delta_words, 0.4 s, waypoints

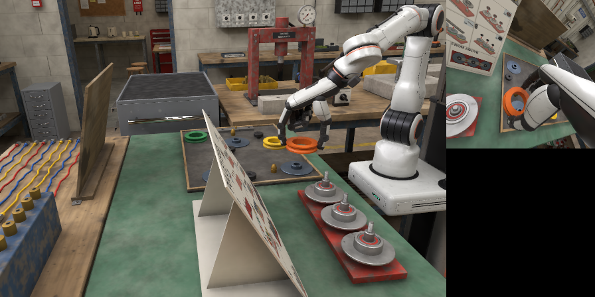R 224 371 962, -1 100 1, -95 -1 31, 56, tips 22 14 177, 21 119 178, 9 64 89, -15 61 79, -31 60 72. Base. Camera 501, -1 37 93, 100 3 0

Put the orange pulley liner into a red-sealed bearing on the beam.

R right 24 up 19 near 146 ccw 13 close 15t501526497i502473497m500500500r500500500l501500500 B500500500
